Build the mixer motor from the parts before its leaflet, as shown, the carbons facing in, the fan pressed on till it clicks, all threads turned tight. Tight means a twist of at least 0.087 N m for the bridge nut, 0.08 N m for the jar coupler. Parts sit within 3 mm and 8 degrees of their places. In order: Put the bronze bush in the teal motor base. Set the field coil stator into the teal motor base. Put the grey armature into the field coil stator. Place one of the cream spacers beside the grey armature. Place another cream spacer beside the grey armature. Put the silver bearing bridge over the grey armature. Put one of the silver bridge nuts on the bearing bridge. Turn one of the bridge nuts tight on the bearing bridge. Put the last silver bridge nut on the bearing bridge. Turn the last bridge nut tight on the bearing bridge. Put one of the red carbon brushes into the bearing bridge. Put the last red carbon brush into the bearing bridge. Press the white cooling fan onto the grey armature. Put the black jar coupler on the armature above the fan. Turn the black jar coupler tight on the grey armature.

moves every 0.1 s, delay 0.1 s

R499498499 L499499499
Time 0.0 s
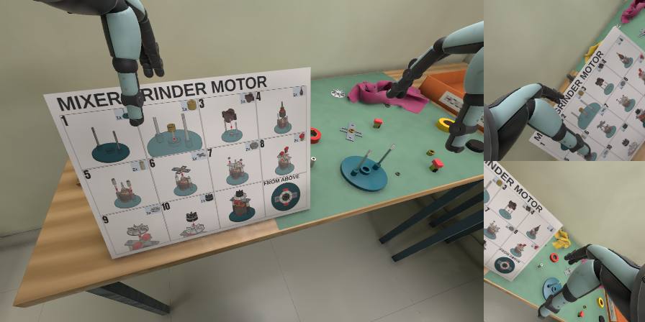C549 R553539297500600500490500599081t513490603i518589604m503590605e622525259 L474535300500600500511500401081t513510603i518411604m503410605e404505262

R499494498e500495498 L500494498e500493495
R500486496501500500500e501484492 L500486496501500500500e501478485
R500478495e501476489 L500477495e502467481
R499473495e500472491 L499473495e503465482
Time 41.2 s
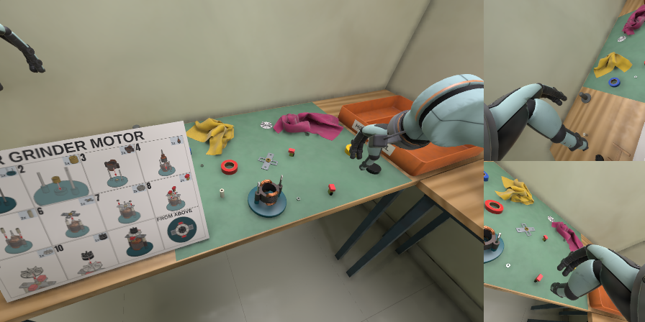C544 R567582332500600500503500600022t512522604i520557605m505557605e626536261 L394542342501600500495500400072t513503605i521419605m506419605e381525252

L451513489500505501500e492508491
L455521487500504501500e491509488
L459527485500504501500e491510486
L464533483500504500500
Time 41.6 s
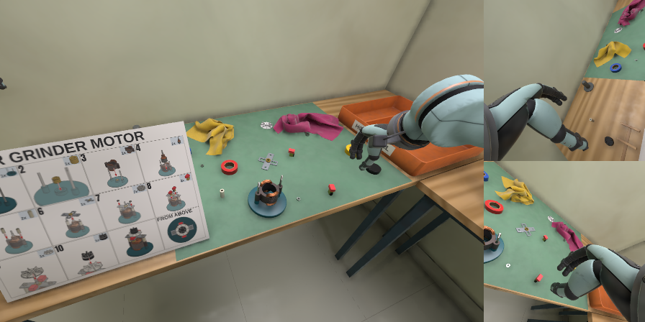C544 R567582332500600500503500600022t512522604i520557605m505557605e626536261 L371552336500600500487500401072t513503605i521419605m506419605e375530244

L470538483500503500500
L475541483500502500500
L478543482500502500500
L480544482500502500500
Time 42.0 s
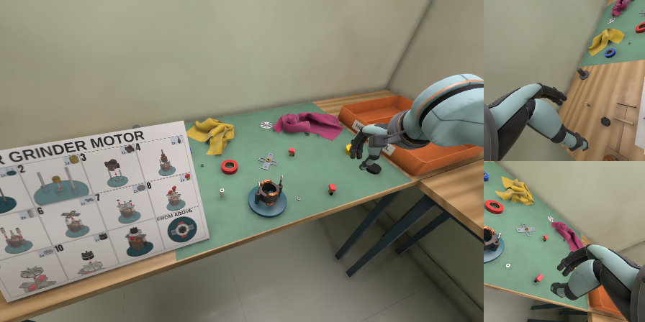C544 R568582332500600500503500600022t512522604i520557605m505557605e626536261 L360568329501600500483500401072t513503605i521419605m506418605e372534238

L481544482500502500500
L481543482500502500500
L483540484500502501500
L487530487
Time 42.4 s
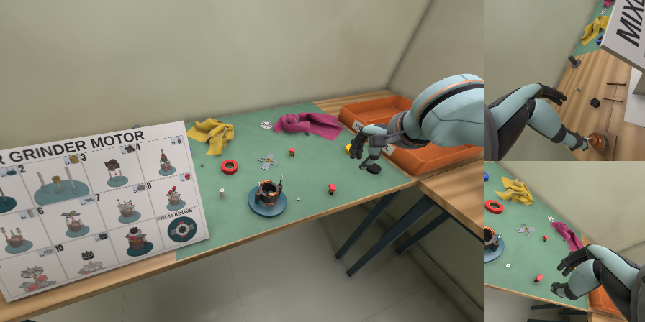C544 R568582332500600500503500600022t512522604i520557605m505557605e626536261 L351589322500600500480500402072t513503605i521419605m506418605e370538232

L491520491500501500500
L496509495
hold
hold
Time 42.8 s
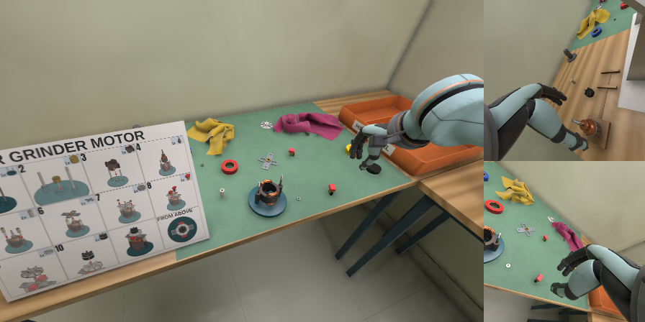C544 R568582332500600500503500600022t512522604i520557605m505557605e626536261 L347597319500600500479500402072t513503605i521419605m506418605e369541231

hold
hold
hold
L502498500
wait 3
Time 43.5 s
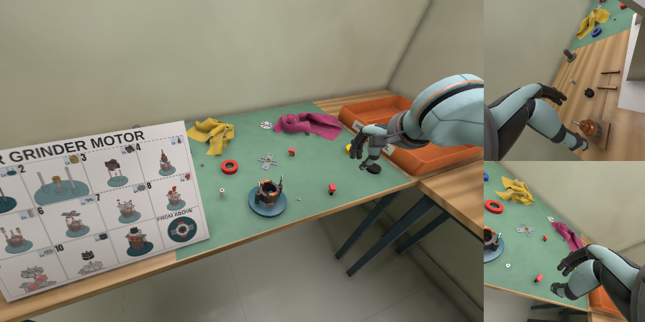C544 R567582332500600500503500600022t512522604i520557605m505557605e626536261 L348597319500600500479500402072t513503605i521419605m506418605e369541231

Lt500495500i499505500m500506500
Lt500489500i499511500m500512500
Lt500489500i500512500m500512500
Lt500489500i500511500m500511500
Lt500496500i500504500m500505500
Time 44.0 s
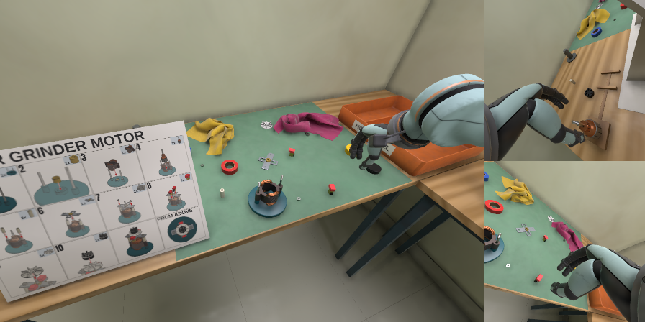C544 R568582332500600500503500600022t512522604i520557605m505557605e626536261 L348597319500600500479500402051t513493605i520430605m506430605e369541231

Lt500497500i500504500m500504500
Lt500497500
Lt500496500
Lt500498500i500502500m500502500
Lt500492499i500505499m500505499
Lt500499500i500501500m499500500
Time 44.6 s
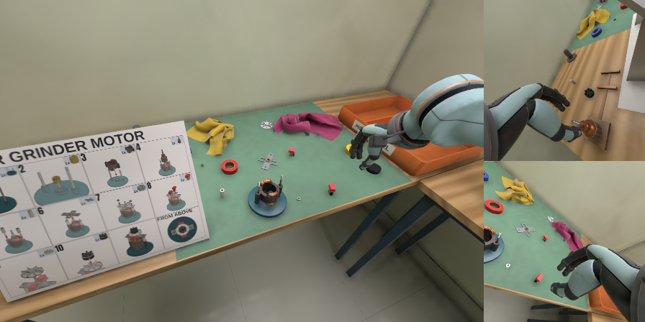C544 R568582332500600500503500600022t512522604i520557605m505557605e626536261 L348597319500600500479500402039t513487605i520436605m506436605e369541231

Li500499500m500499500
hold
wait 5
L499502500
L495507503
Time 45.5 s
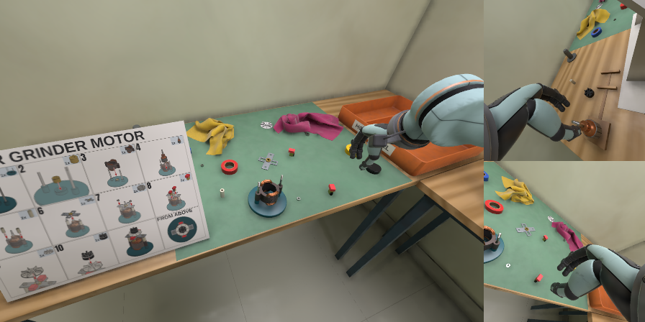C544 R567582332500600500503500600022t512522604i520557605m505557605e626536261 L348597319500600500479500402037t513486605i520436605m506436605e369541231

L494514504
L497520502
L499523500
L500523500e501508509
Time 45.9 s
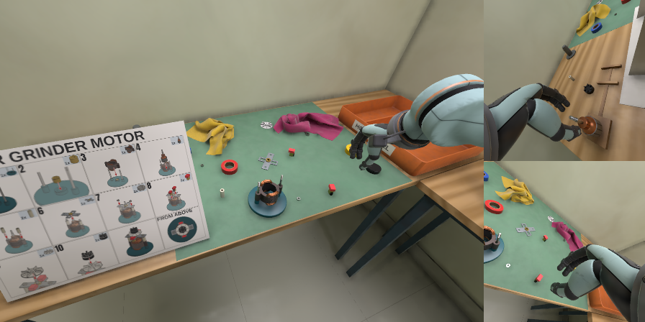C544 R568582332500600500503500600022t512522604i520557605m505557605e626536261 L346603321500600500479500402037t513486605i520436605m506436605e369544234

L501520499
L501515499
L501509499
L501502499
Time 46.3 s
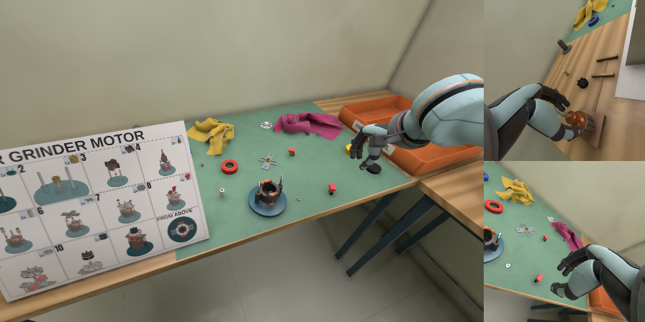C544 R568582332500600500503500600022t512522604i520557605m505557605e626536261 L345613321500600500479500402037t513486605i520436605m506436605e369547236

hold
hold
Lt500495500i500505500m500504500
hold
Lt500495500i500505500m500504500
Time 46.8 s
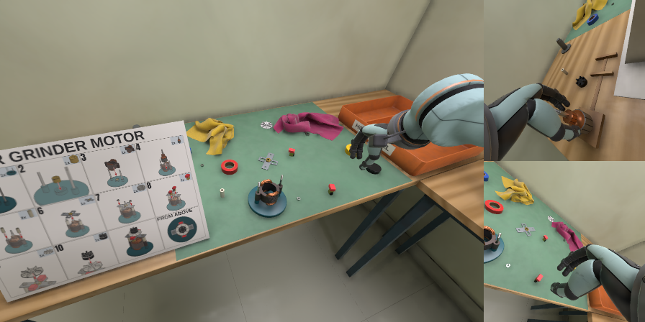C544 R568582332500600500503500600022t512522604i520557605m505557605e626536261 L345614321500600500479500402034t513484605i520438605m506438605e369547237

Lt500495500i500505500m500504500
Lt500495500i500505500m500504501
Lt500495500i500505500m500504501
Lt499495500i500505500m500505500
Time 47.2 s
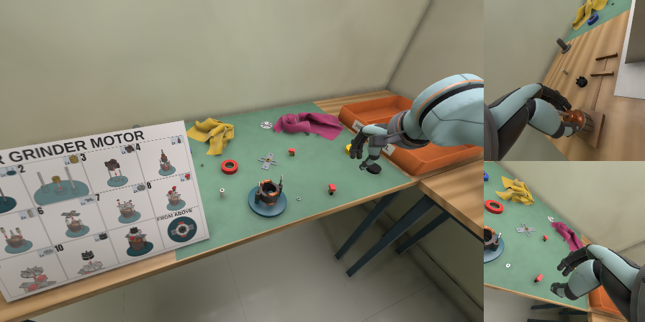C544 R568582332500600500503500600022t512522604i520557605m505557605e626536261 L345614321500600500479500402024t513479605i520443605m506442605e369547236

Lt499495500i500505500m500506500
Lt500500499i500501500m500506500
Lt500496499i500502499m500501499
Lt501490497i499504499m499502498
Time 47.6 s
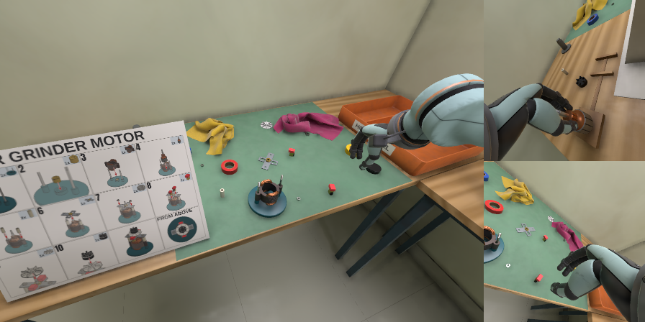C544 R568582332500600500503500600022t512522604i520557605m505557605e626536261 L345614321500600500479500402017t513477605i520447606m506447606e369547237

Lt501484496i499506498m499504497
Lt501484495i499507498m499506497
hold
hold
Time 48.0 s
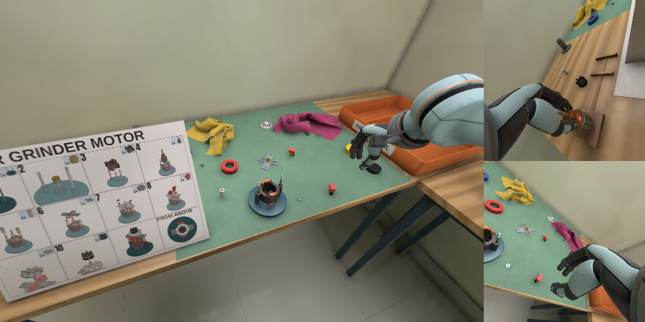C544 R568582332500600500503500600022t512522604i520557605m505557605e626536261 L346614321500600500479500402015t512474604i520447605m505447605e369547236

R501488499 L501494499t502487496
R501476499 L501489499
R500464499 L500479499
R500455499 L501470499
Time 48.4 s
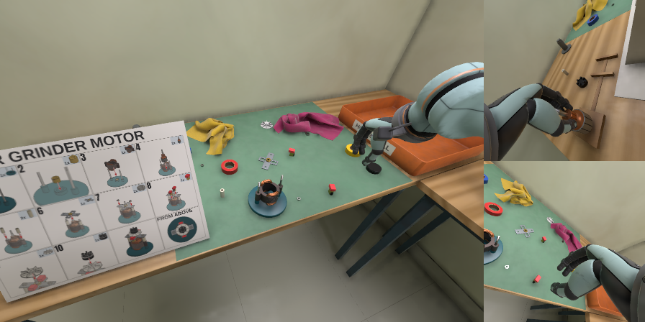C544 R568577332500600500503500600022t512522604i520557605m505557605e626535261 L346612321500600500479500402015t513474604i521447605m505446605e369547236

R501452499 L504462499
R501454499 L508457500
R501463500 L513453500500499500500
R501475500 L517449500500498500500
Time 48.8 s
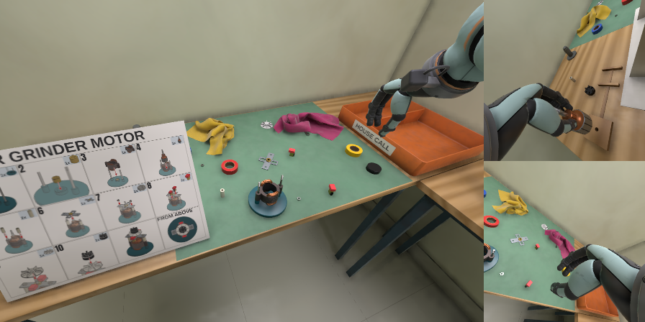C544 R567557332500600500502500600022t512522604i520557605m505557605e624531263 L347598321500600500479500402015t513474604i521447605m505446605e369542233

R501487499 L519447501500498500500
L519447501
L519447501500499500500
L520447501500498500500t500487496i498508497
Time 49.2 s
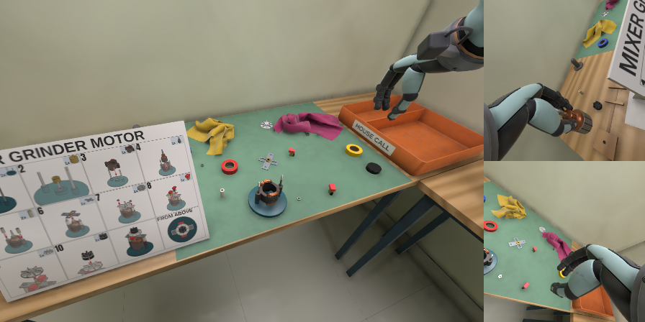C544 R567550332500600500503500600022t512522604i520557605m505557605e623529264 L355573322500600500482500402015t513474604i521447605m505446605e370535230

L520447501500498500500
L520448500500498500500
L523449501500498500500
L527451502500498500500
